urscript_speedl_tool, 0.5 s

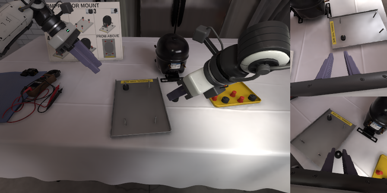R 97 305 331, -33 81 48, 82 0 57, 24. L -196 299 490, 54 84 4, 7 0 -100, 36. Base. Head 3 44. Camera 1169, 0 69 72, 100 0 0

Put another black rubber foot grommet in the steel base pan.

speedl(in_tool([0.007, -0.231, 0.037, 0.35, -0.01, -0.51]), a=5) # right
rq_move(211) # right
speedl(in_tool([0.000, 0.000, 0.000, 0.00, 0.00, 0.00]), a=5) # left
rq_move(182) # left
set_base([0.000, 0.000, 0.000])
set_head([0.00, 0.00])
